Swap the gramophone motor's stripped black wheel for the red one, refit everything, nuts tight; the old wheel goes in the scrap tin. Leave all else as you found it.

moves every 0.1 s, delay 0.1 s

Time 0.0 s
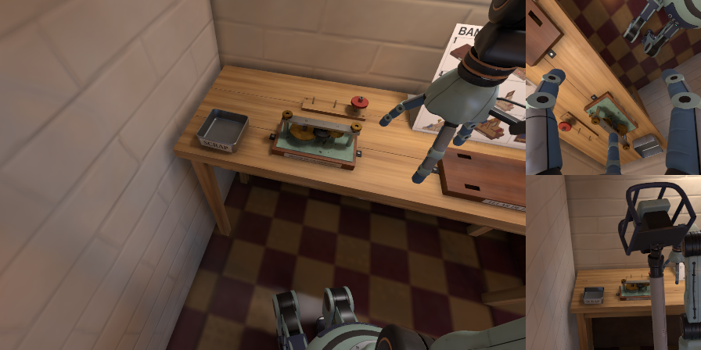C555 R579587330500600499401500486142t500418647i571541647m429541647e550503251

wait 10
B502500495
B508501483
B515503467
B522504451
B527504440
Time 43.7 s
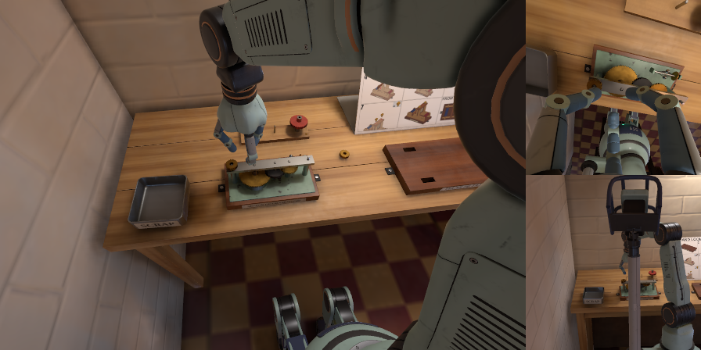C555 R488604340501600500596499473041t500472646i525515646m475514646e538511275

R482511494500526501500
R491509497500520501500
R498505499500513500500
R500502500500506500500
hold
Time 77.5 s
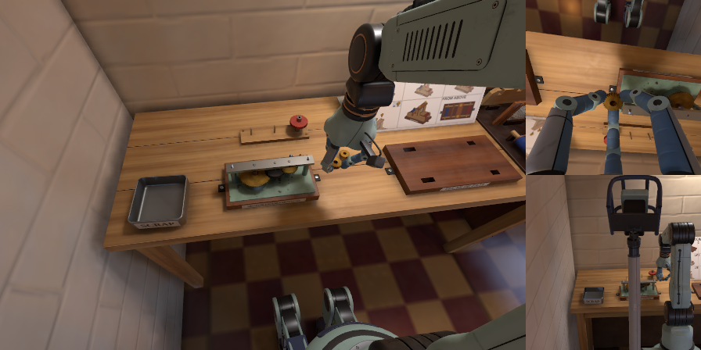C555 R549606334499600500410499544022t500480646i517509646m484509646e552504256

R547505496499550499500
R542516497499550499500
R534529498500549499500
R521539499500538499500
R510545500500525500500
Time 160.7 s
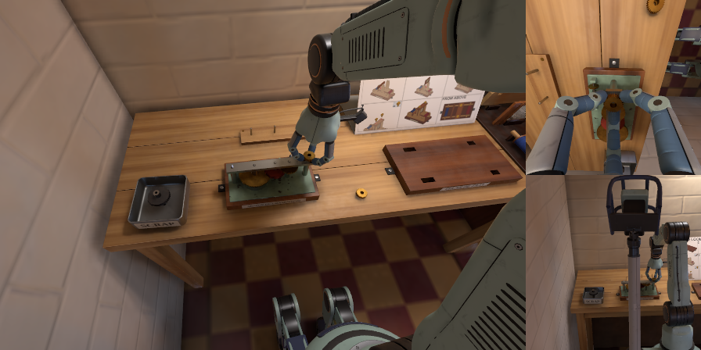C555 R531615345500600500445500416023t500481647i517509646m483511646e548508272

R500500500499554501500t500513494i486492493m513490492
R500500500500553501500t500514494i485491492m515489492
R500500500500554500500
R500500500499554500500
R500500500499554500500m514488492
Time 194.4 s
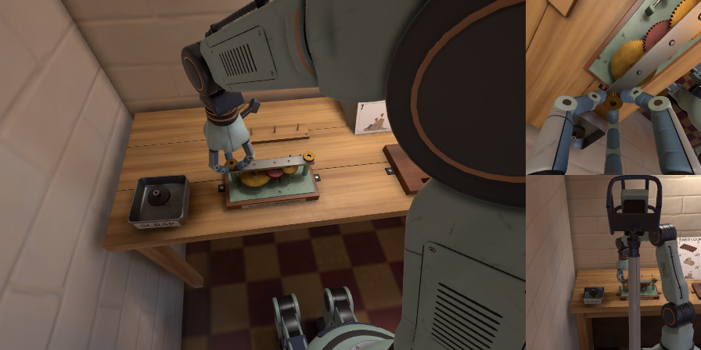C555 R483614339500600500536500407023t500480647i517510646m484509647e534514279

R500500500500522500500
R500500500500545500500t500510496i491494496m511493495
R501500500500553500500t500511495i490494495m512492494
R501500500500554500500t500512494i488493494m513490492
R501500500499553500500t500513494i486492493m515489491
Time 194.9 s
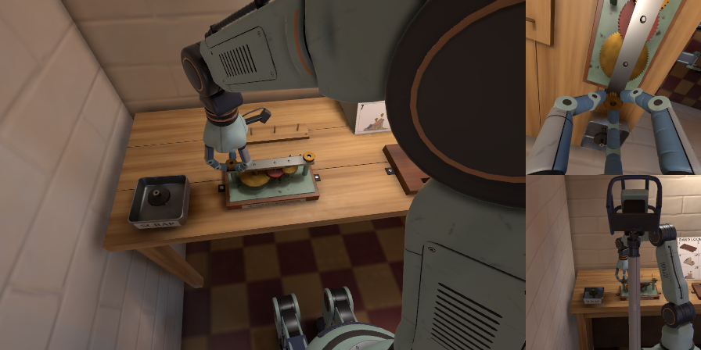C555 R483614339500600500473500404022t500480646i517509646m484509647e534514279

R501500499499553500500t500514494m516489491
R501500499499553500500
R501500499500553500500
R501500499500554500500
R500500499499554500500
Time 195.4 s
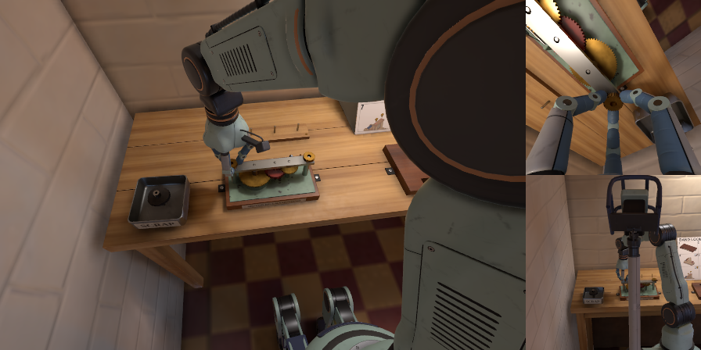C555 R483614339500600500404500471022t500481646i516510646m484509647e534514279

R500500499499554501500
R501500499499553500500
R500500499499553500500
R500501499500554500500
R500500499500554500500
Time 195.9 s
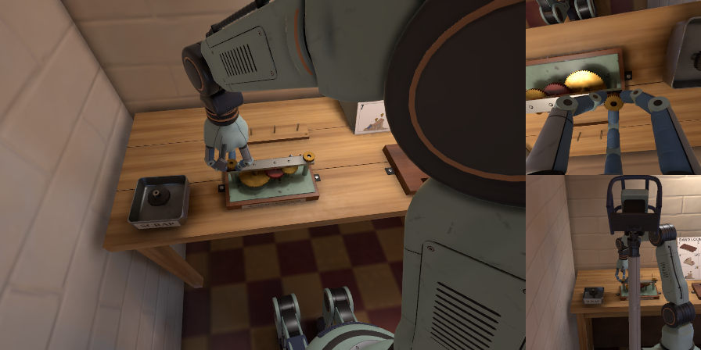C555 R483614339500600500425500566022t500481646i517510646m484510647e534514279

R500500499499554501500
R500501500499553501500
R500500500500554500500
R500500499500554500500
R500501499499554500500t500513494i485491492m516488491
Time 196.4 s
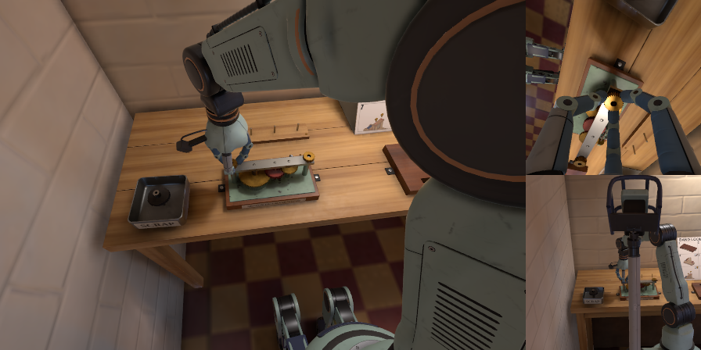C555 R483614339500600500517500599022t500481646i517510646m484510647e534514279

R500500500499553501500
R500500500500553500500
R500501500500553500500
R500501500500554500500
R500500500500554500500
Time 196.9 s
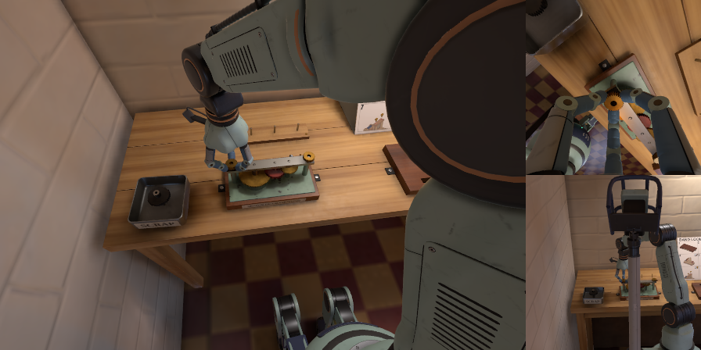C555 R483614339500600500592500539022t500481646i517510646m484509647e534514279

R500501500500554500500t500510495i488494494m511491493
R500501500500553501500t500503498i496498498m504497498
R500500500499550501500t500499500i501501500m499501500
R500500500499532500500t500497500i503502500m497502500
Rt500496500i504503500m496502500
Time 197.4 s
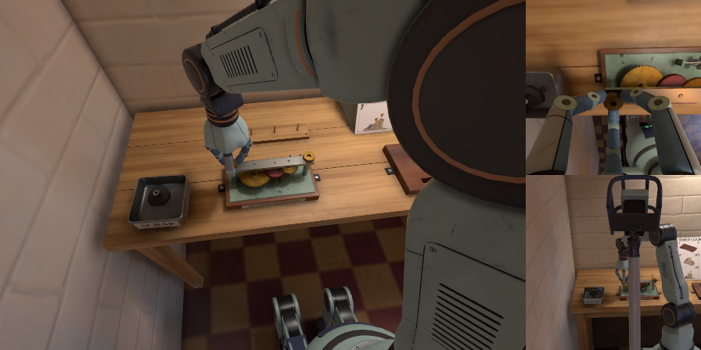C555 R483614339500600500588500452024t500479646i518510646m484510647e534514279

hold
Ri501501500m496502500
R500500500500496500500
R500500500501477500500
R500500500501457500500i500500501
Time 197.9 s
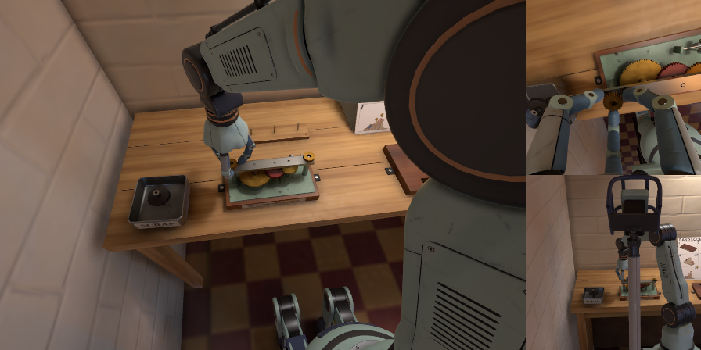C555 R483614339500600500587500450033t500476646i521512646m479513647e534514279

R500500500500448500500
R500500500500446500500m500499500
R500500500500446500500
R500500500501446500500
R500500500501446500500
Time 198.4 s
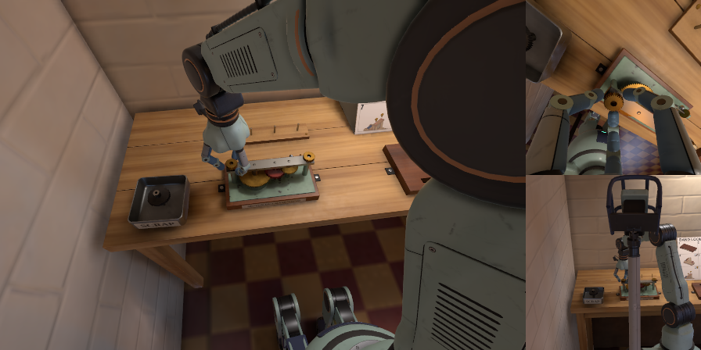C555 R483614339500600500590500544034t500476646i521512647m478512647e534514279

R500500500500445500500
R500500500500445500500
R500500500500445500500
R500500500501447499500
R500500500501447500500
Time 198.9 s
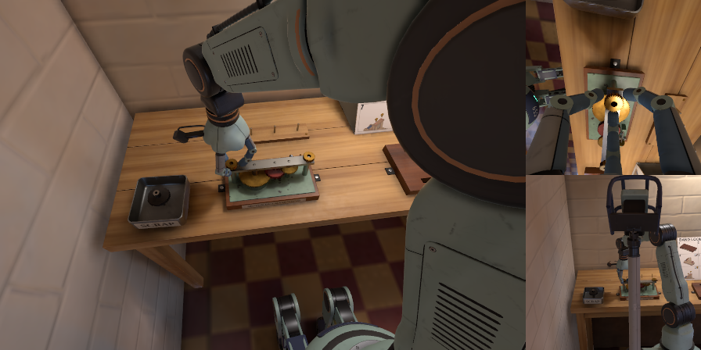C555 R483614339500600500508500600033t500476646i521512647m478512647e534514279

R500500500500446500500
R501500500500445500500
R500500500500446500500
R500500500501446500500
R500500500501447500500
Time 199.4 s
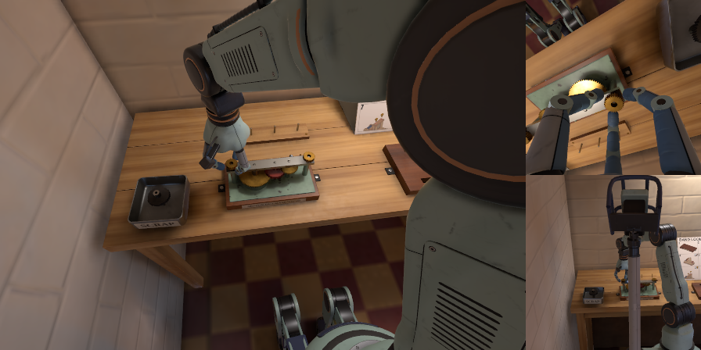C555 R483614339499600499419500559033t500476646i521512647m478512647e534514279

R500500500501445499500
R500500500500446499500
R500500500500446500500
R500500501501446500500
R500500500501446500500
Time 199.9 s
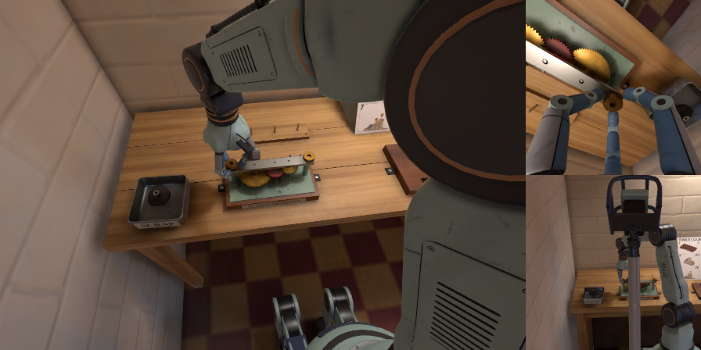C555 R484614339500600499404500471033t500476646i521512647m478512647e534514279

R500500500500446500500
R500500500500446500500
R500500500501446500500
R500500500501445500500t500505500i494497499m505498500
R500500500501445500500
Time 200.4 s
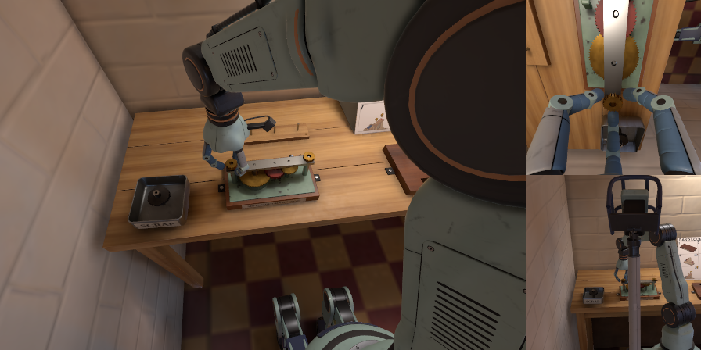C555 R484614339500600500486500401033t500476646i521512647m478512647e534514279

R500500500501450500500t500505500m505497500
R500500500500469499500t500499500i498499500m505497500
R500500500500489499500t500504498i497497498m504498498
R499500500500498500500t500509496i491493495m510495494
R500500500t500511496i489492494m512494494
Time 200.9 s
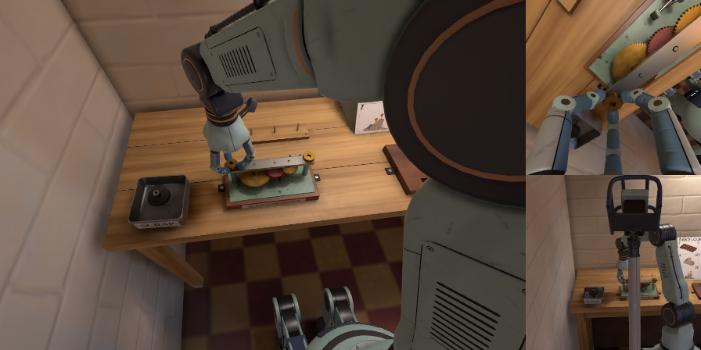C555 R484614339501600500544500410025t500479647i517511647m482510647e534514279

R500500500500504500500i489492494
R500499500500523500500
R500499500500543500500
R500500500500552500500t500510496i488493494m510492494
R500500500500555501500
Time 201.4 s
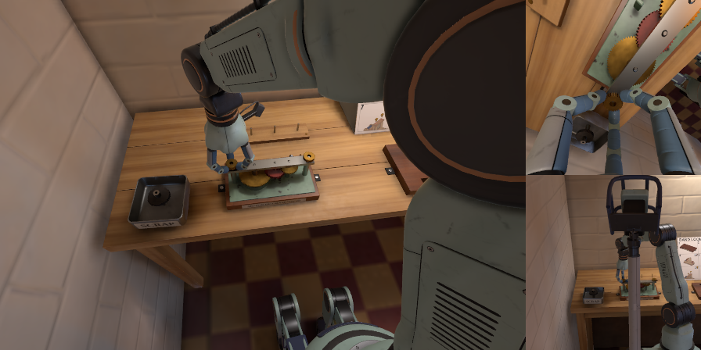C555 R483614339501600500512500401023t500480646i517509646m484511646e533514279

R501500500499555501500t500511495i486492493m512491493
R501500500499555500500t500512495i484492492m513490493
R500500500499554500500t500513494i484492491m514489492
R500499500500554500500
R501499500500555500500
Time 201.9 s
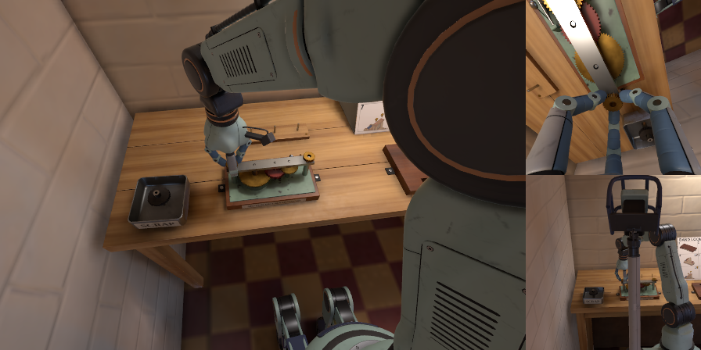C555 R483615339500600500421500439022t500480646i517509646m484510646e534514279

R501500500499553500500
R501500500499555500500
R501499500500554500500
R500499499500554500500
R500500499499554501500
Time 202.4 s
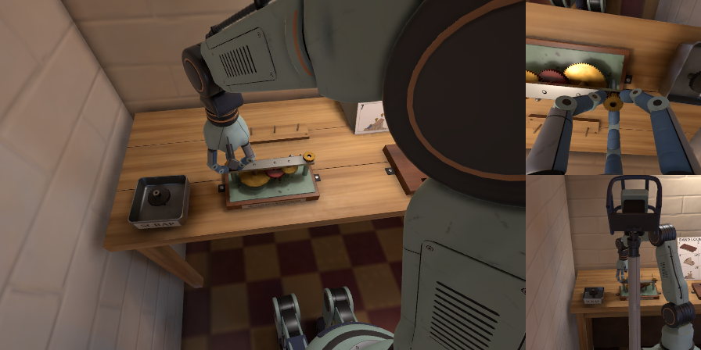C555 R483615339500600500407500537022t500481646i517509646m484511646e534514279

R501500500499554501500
R501499499500554500500
R500500499500554500500
R500500499499554500500
R501499499499555500500
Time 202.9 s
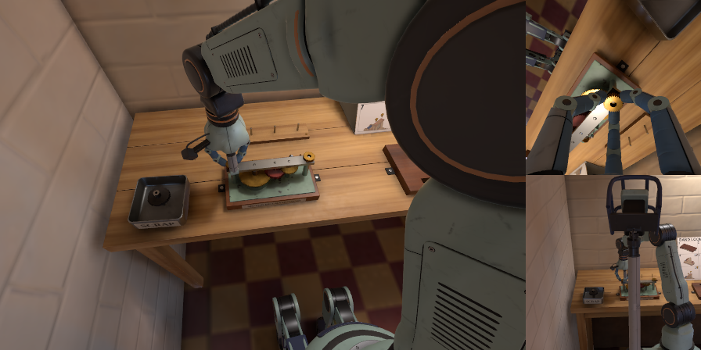C555 R483615339500600500493500600022t500481646i517509646m484511646e534514279

R501500499500555500500
R500500499500554500500i483492492m513488492
R500499499500554501500
R500500499500554501500
R500500499499554500500
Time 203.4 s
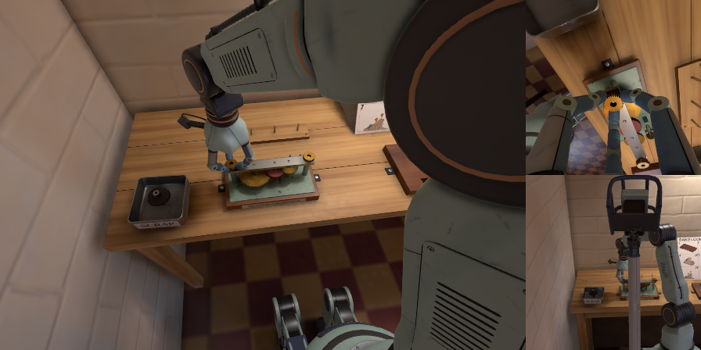C555 R483615339500600500576500565022t500481646i517510646m484510646e534514279

R500500499499554500500
R500500499500555500500t500509496i487494493m510491494
R500500499500554500500t500503499i495498498m504497498
R500500499499550500500t500499500i501501500m499501500
R500500500499531500500t500497500i503502500m497502500
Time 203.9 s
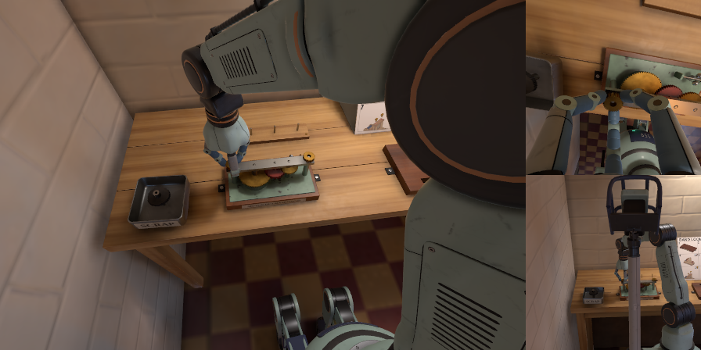C555 R483615339500600500592500460024t500480646i517509646m484510646e533514279

R500500500500511500500t500497500i503502500m496502500
Ri502502500
Ri502502500
R500500500500496500500t500499500m498500500
R500500500500477500500t500499500
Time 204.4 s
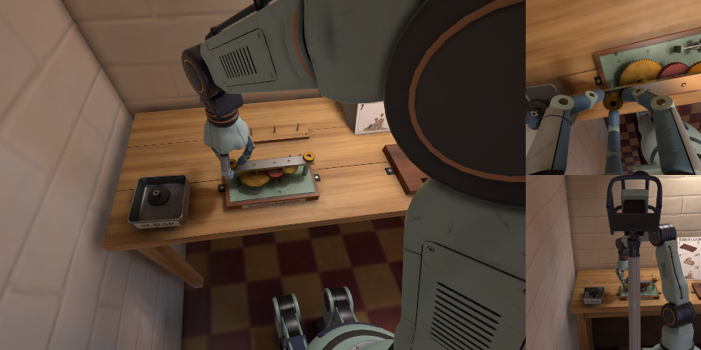C555 R483615339500600500583500444031t500476647i521512646m480513646e533514279

R500500500500457500500
R500500500501448500500
R500500500501446500500
R500500500500446500500
R500500500500445500500
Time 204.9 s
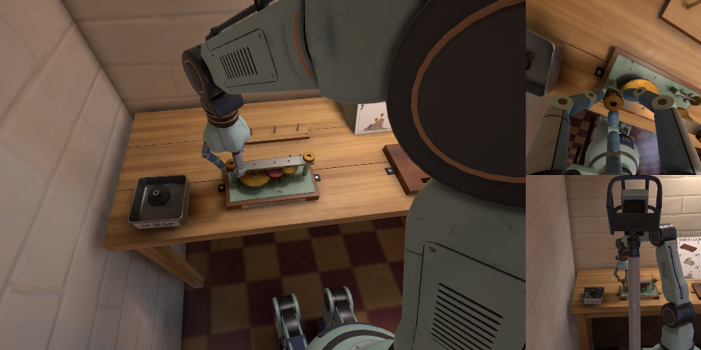C555 R483615339500600501597500524033t500476647i521513646m479512646e534514279

R500500500500445500500
R500500500500447500500
R500500500501447500500
R500500500501446500500
R500500500500446500500
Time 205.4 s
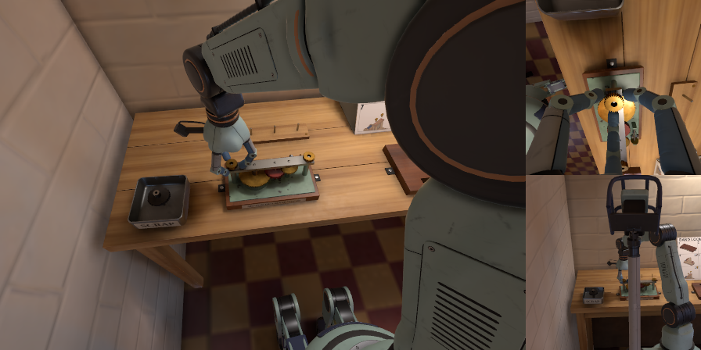C555 R483615339499600500528500596033t500476647i521513646m479512646e534514279

R500500501500446499500
R500500501501445499500
R500500500500446500500
R500500499500446500500
R500500500500447500500
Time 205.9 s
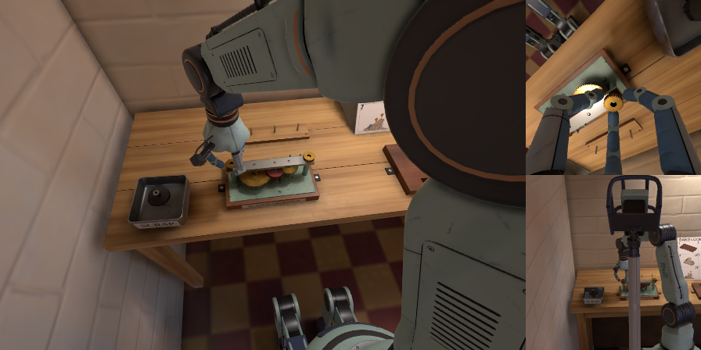C555 R483615339500600500433500574033t500476647i521513646m479512646e534514279

R500500500501445500500
R500500500501446500500
R500500500500445500500
R500500500500446499500
R500500500501446500500
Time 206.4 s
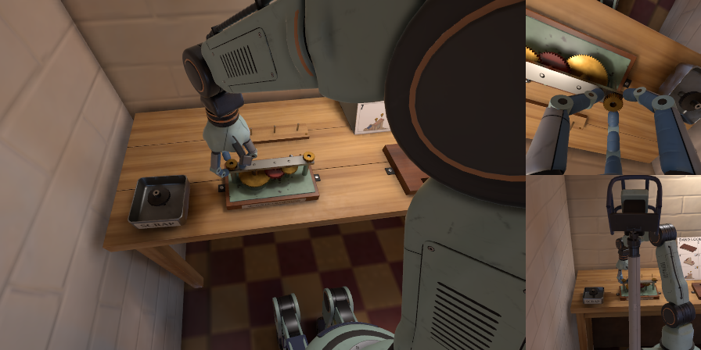C555 R483615339500600500400500490033t500476647i521513646m479512646e533514279

R500500500501445500500
R500500500500447500500
R500500500500446499500
R500500500501446500500
R500499500501445500500t500505500i496498500m504498500
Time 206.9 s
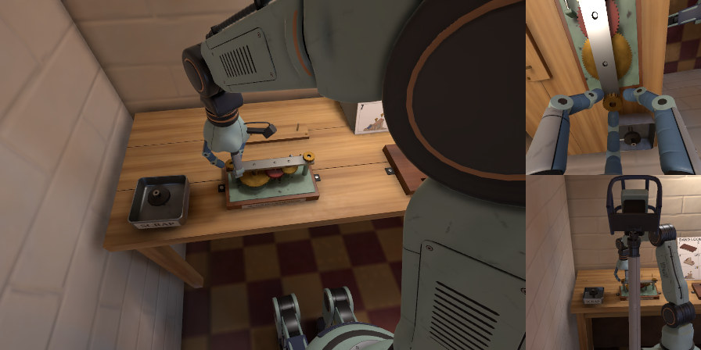C555 R483615339501600500466500406033t500476647i521513646m479512646e533514279

R500499500501446500500
R500500500500449500500t500505500i496497500m504498500
R500500500500468500500t500500499i496497500m504498500
R500500500500489500500t500500499i496497500m504498500
Rt500503499i498498499m502499499
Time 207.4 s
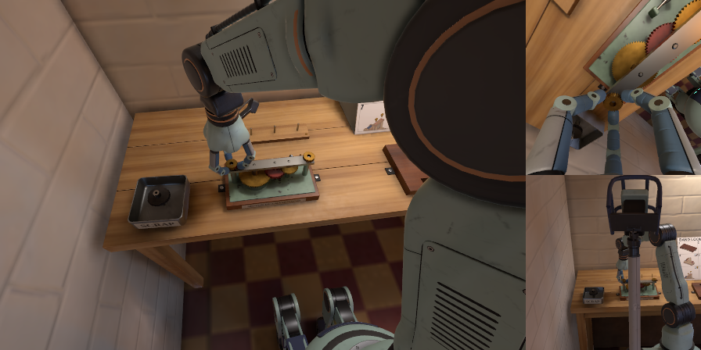C555 R483615339500600500542500409025t500479647i518510647m482510647e534514279

Rt500509498i492495496m508496496
R500501500500504500500t500514495i486492492m514492492
R500500500500523500500t500514494i484491491m516491491
R500500500500543500500
R500500500500552500500
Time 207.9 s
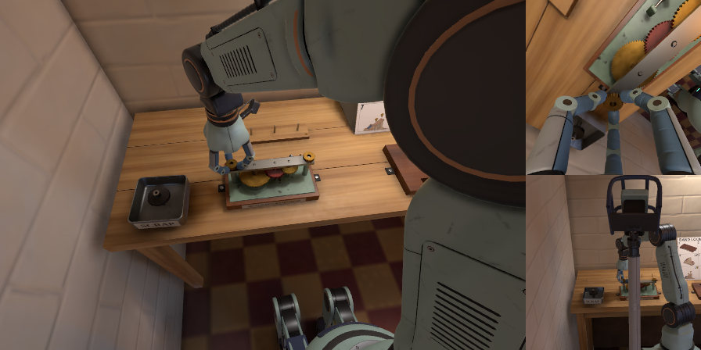C555 R483615339500600500521500402022t500481646i516509646m484510646e534514279

R500500499499555500500
R500500499499554500500
R500500500499554500500
R500500500500554500500
R501500499500554500500
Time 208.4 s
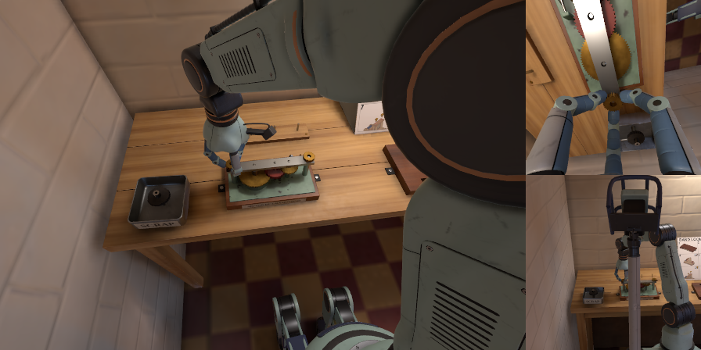C555 R483615339500600500428500431022t500481646i516509646m484510646e533514279

R501500499500555500500
R500500500499554501500
R500500499499554501500
R500500499499555500500
R500500499499554500500
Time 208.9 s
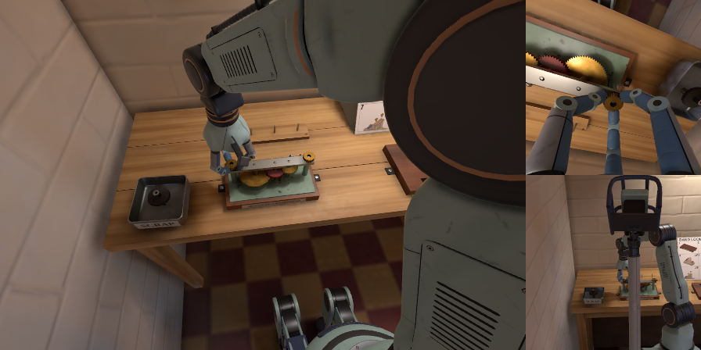C555 R483615339500600500401500517022t500481646i516510646m484510646e533514279

R500500500500554500500
R500500500500554500500
R500500499500555500500
R500500499500555501500m514489492
R500500499500554501500
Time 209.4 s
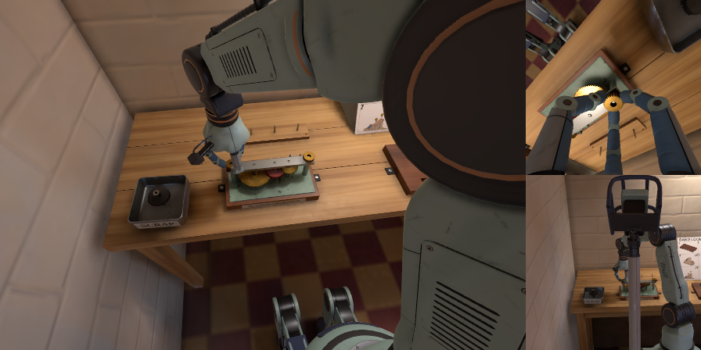C555 R483615339500600500463500593022t500481646i516510646m484510646e533514279

R501500500499554500500
R500500500499555500500
R500500499500554500500
R500500499500554500500
R500500499500554501500
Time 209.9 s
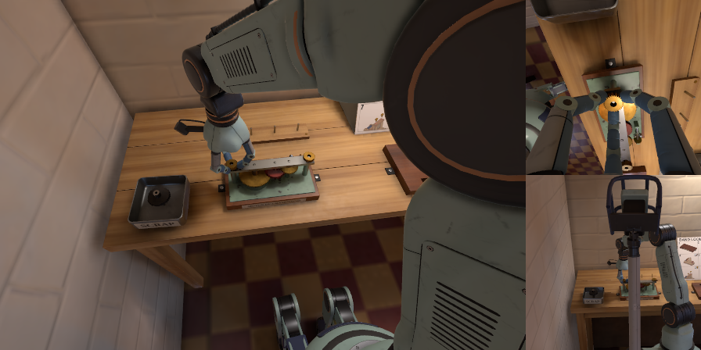C555 R483615339500600500561500579022t500481646i516510646m484510646e533514279

R500500500500555501500
R500500499499554500500
R500500499499554500500t500509496i488493493m511493494
R500500500500555500500t500503499i496498498m504497498
R500500500500550500500t500499500i501501500m499500500
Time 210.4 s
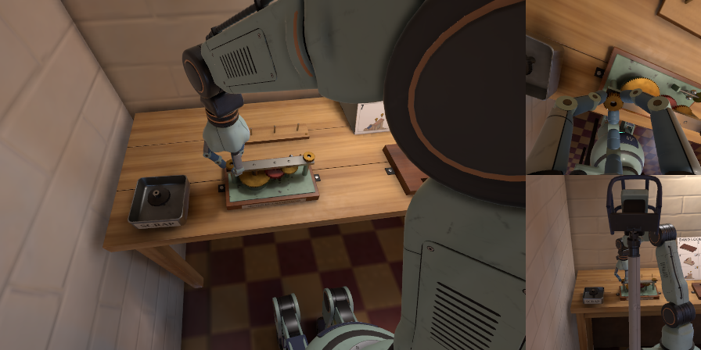C555 R483615339500600500598500479022t500481646i517510646m484510646e534514279

R500500500500531500500t500497500i502502500m497501500
R500500500500511500500t500496500i503502500m496502500
hold
hold
R500500500500477500500t500499500
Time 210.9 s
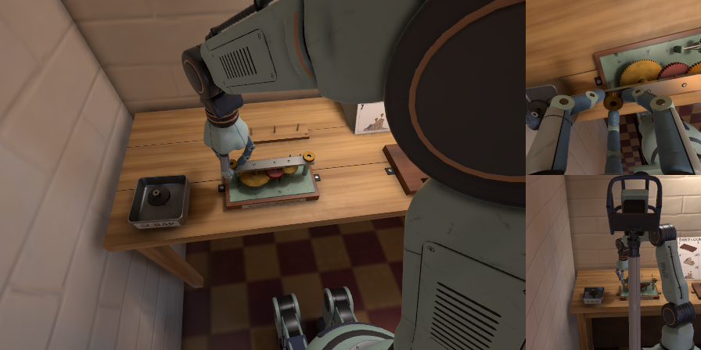C555 R483615339500600501582500443031t500476647i520512646m480512646e533514279

R500500500500454500500i501501500m499500500
R500500500500446500500t500499500
R501500500500445500500
R501500500501446500500
R500500500501447500500
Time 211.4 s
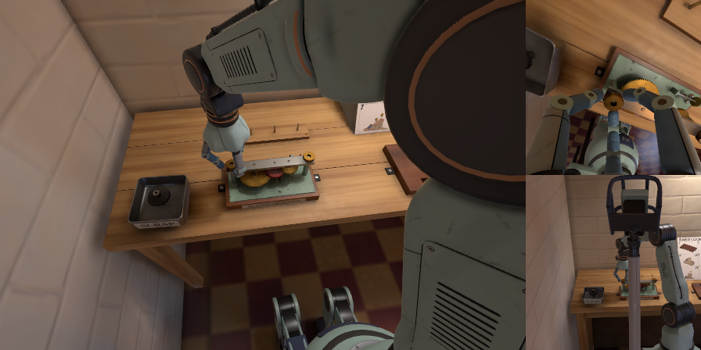C555 R484615339500600500597500526033t500475647i521513646m479512646e534514279

R500500500500447500500
R500500500500445500500
R500500500501446500500
R500500500501445500500
R500500500500445499500
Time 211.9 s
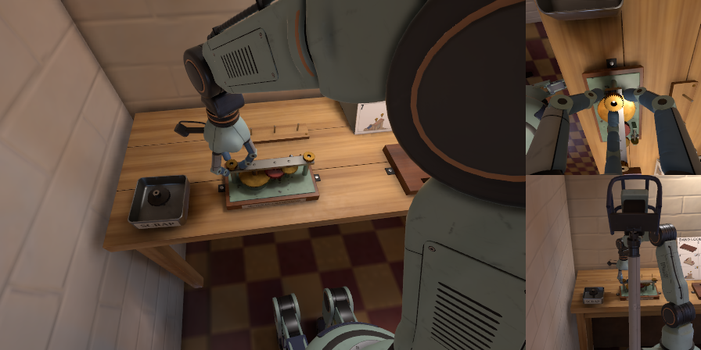C555 R483615339499600500529500596033t500475647i521513646m479512646e534514279

R500500500500446499500
R500500500500446500500
R500500500500446500500
R500500500501445500500
R500500500501446500500
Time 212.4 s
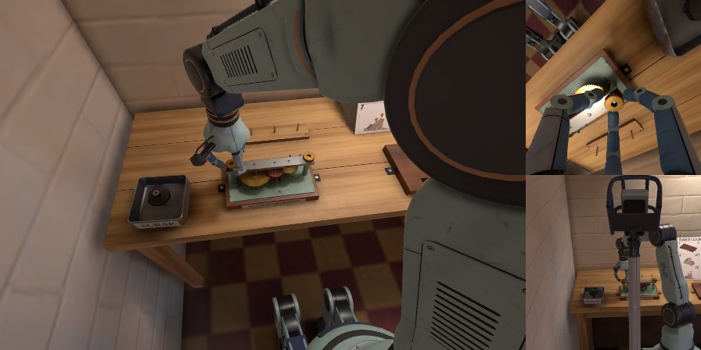C555 R484615339500600500441500581033t500475647i521513646m479512646e533514279

R500500500500446500500
R500500500500445500500
R500500500501446500500
R500500500501446500500
R500500500500445499500
